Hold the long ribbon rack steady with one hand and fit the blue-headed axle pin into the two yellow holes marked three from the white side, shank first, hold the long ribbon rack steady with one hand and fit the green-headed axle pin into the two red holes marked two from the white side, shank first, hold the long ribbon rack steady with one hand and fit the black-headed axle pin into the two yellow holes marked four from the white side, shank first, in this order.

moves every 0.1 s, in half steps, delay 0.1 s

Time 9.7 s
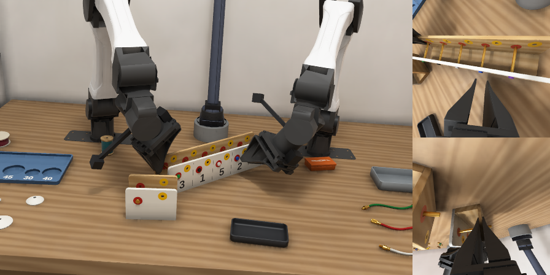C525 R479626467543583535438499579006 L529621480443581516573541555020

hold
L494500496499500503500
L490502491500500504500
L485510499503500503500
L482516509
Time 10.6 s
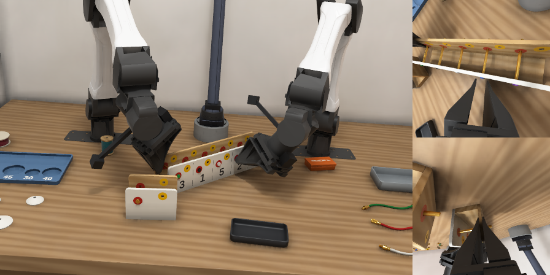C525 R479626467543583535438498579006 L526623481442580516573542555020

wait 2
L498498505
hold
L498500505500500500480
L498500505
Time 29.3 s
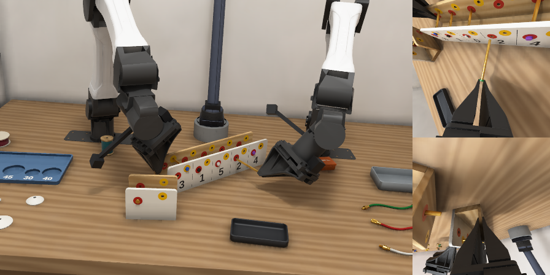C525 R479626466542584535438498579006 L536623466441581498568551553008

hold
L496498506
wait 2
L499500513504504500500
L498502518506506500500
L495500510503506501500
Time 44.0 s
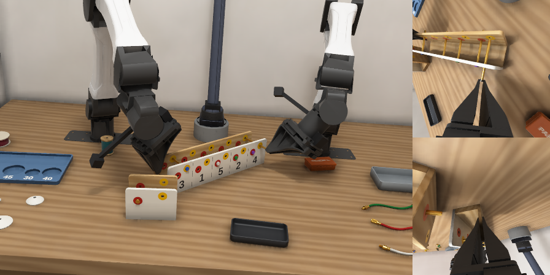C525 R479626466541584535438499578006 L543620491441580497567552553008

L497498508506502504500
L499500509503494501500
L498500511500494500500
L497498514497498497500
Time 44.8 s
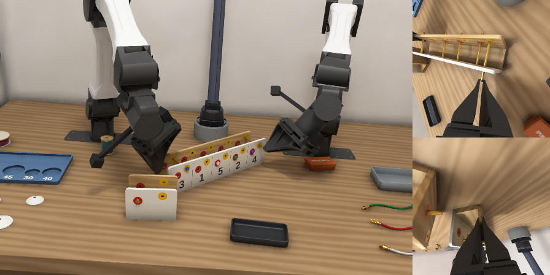C525 R479626466541584535437499578006 L542620493441581498568550554008

L485500527
L486500525
L491500523506502504500
L495498521508502503500
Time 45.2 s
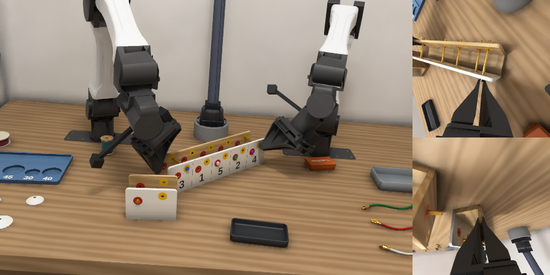C525 R479626466541584534437499578006 L540620495441581498568551553008

hold
hold
hold
L494498519
L495498521
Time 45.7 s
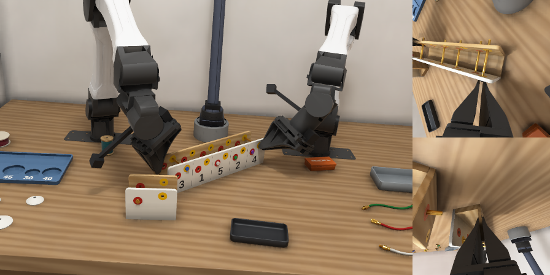C525 R479626466541584534437499578006 L540620496441581498568551553008

L496496523
L497496525
L497496525510502503500
hold
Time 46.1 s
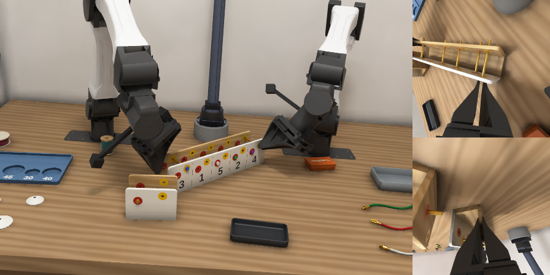C525 R479626466541584534437499578006 L540620496441581497568551553008

hold
L496496523510504505512
hold
hold
hold
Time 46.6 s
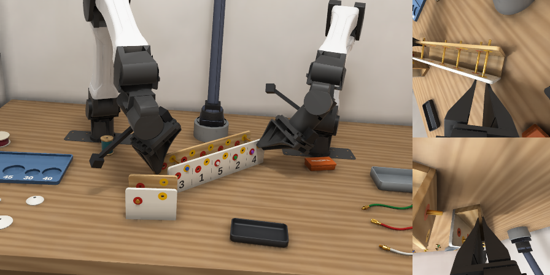C525 R479626466541584534437499578006 L540619496441581497567551553020

hold
hold
R439552485495504538500 L500494506505502502500
R452542486496504529500 L505490492503500501500
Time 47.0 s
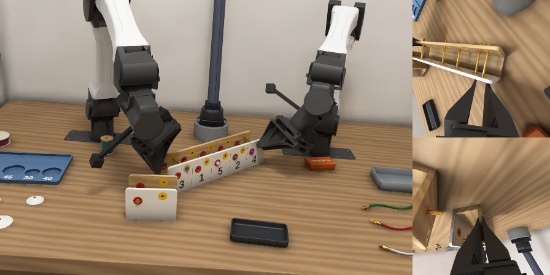C525 R479626466541584534437499578006 L540619496441581497567551554020

R463532488498504522500 L513486484501500502500
R476522492499502515500 L518478480
R487512494499502509500 L530468482
R498504494499500503500 L539456483500500504500
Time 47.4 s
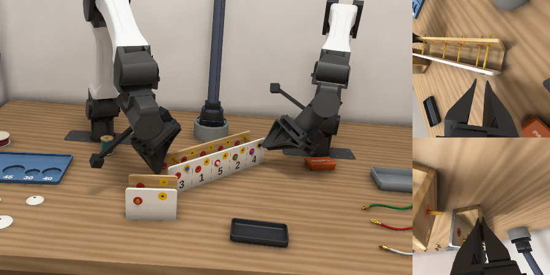C525 R479625467541584535437499578006 L543618493442581497567551554020

R498502494 L546446485
R497502493499502503500 L549442488
L547442489
L545446489
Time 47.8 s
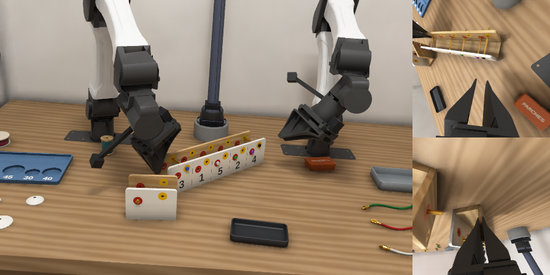C525 R479625467542584535437499577006 L552609490441581496567551554020

L534458489499500503500
L522470491
L511482494
hold
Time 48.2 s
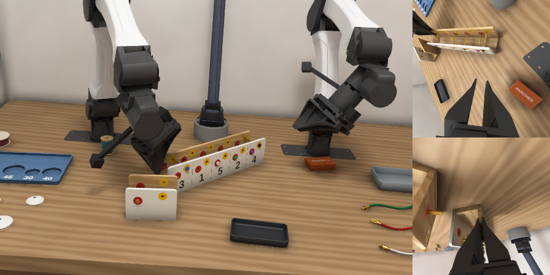C525 R479625467542584535437499577006 L559602489441581496567551554020

hold
R509484495499502496500
R518470497500502489500
R511468500501506491500
R500470506503510490500
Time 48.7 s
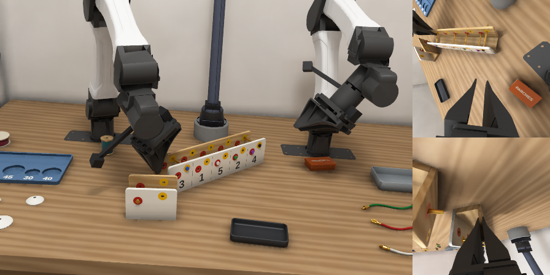C525 R479624466542584535437499577006 L559602489441581496567551554020

R486472503500514489500
R475474501498516488500
R470478505498516488500
R473482508499516487500
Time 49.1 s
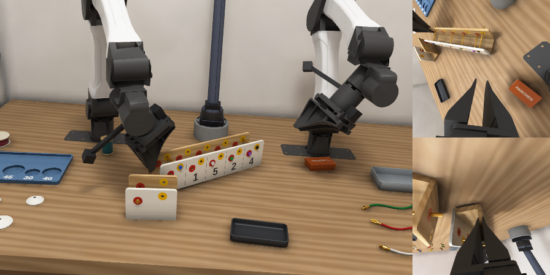C525 R475623466544584532442499581006 L559602489441581496567551554020

R471484509499516487500
R471484507499516487500
R469482509499518487500
R470480511499518487500
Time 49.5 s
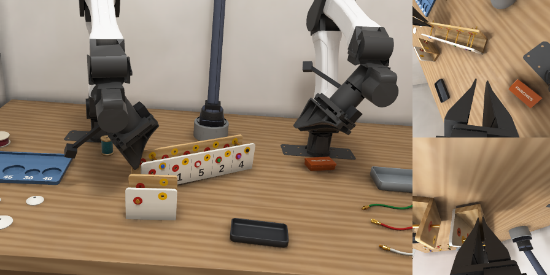C525 R466623468546584528450499587006 L559602489441581496567551554020

R470482511499516487500
R474484510499516487500
R485486506499514487500
R494490502499510485500
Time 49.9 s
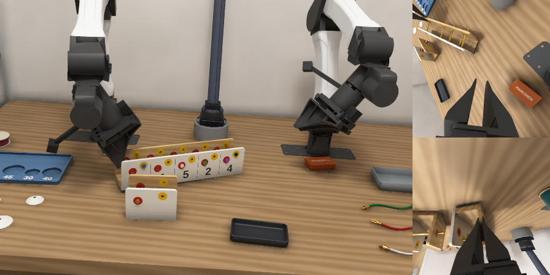C525 R457623468549584522460499592006 L559602489441581496567551554020

R505498502501506487500
R512504504504504488500
R516504503
R514504503
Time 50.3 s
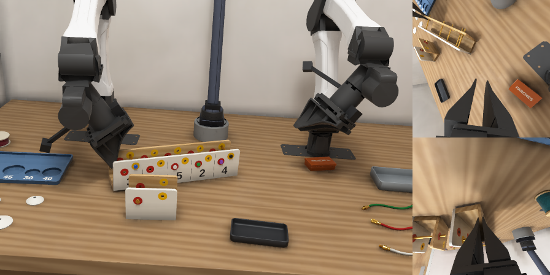C525 R454624468550584520463499593006 L559602489441581496567551554020

R505508502501502497500
R496512501501500504500
R493512503
hold
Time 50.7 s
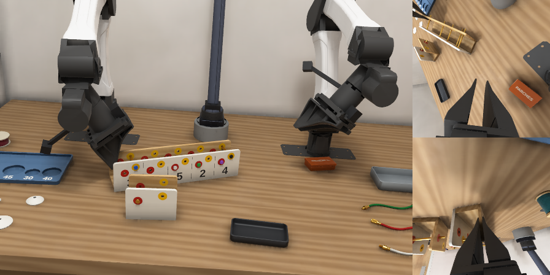C525 R454625469551584521464499593006 L559602489441581496567551554020

hold
R496504501501500502524
R497500499
R499500498498500501500
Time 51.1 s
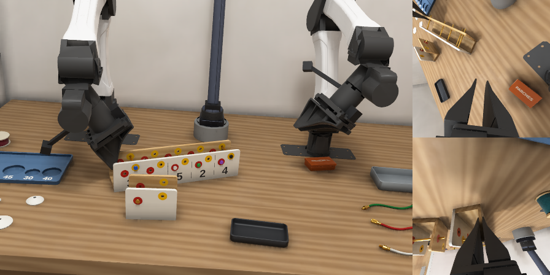C525 R454625469551584521464498593006 L559602489441581496567551554020

R497498497
R495490493
R491480488494500502500
R485468484
